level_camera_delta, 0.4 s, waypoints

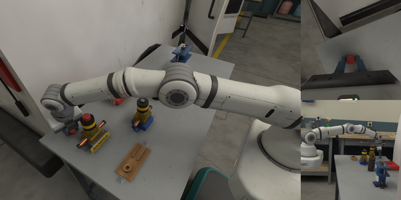R -311 572 414, -14 98 17, 73 -1 69, 32. Base. Camera 1387, 2 68 73, 100 -3 0

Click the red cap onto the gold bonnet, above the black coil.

R500495500500500500487 B500500500
